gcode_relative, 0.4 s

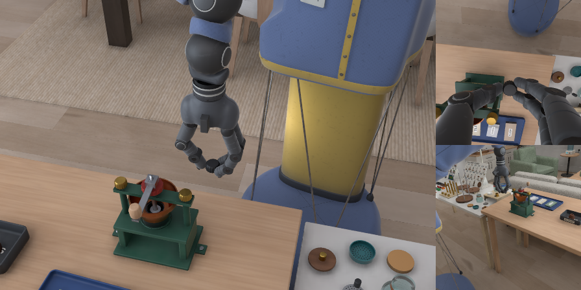R 639 -107 186, -1 0 -100, -22 98 1, 19, tips 0 -21 176, 15 20 177, -15 20 177. Camera 1332 227 925, -68 -31 -67, -41 91 0

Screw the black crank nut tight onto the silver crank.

G91 G1 X15.6 Y-12.1 Z16.2 A0.2 B-0.4 C37.5 S3.6
